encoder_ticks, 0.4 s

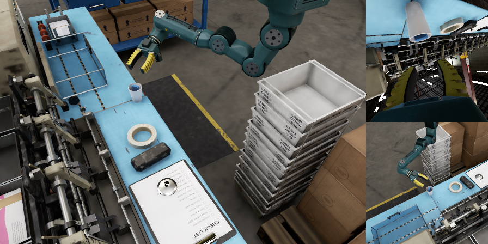R joints 57 19 78 4 72 -95 -81, 441 -306 154, 78 55 -31, -58 82 0, 49. Torso joints 242. Camera 707 624 827, -32 -61 -73, -88 47 0
2695,2263,2934,2091,2872,966,1130,49,242

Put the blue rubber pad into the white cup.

2725,2283,2954,2096,2885,922,1164,48,242
